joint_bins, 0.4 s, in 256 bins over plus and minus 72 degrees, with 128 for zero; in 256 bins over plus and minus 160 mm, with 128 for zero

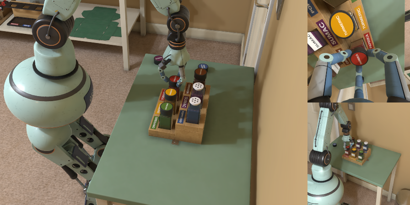R joints 5 19 119 1 34 -121, 399 -36 117, 0 0 -100, -41 91 0, 41, tips 0 -28 146, 26 15 146, -23 14 146. Torso joints 275. Base. Camera 318 -1093 954, 0 74 -67, 100 0 0

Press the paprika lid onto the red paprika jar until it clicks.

128 125 128 128 132 128 124 128 117 128 138 133 128 116 134 129 128 128 128 128
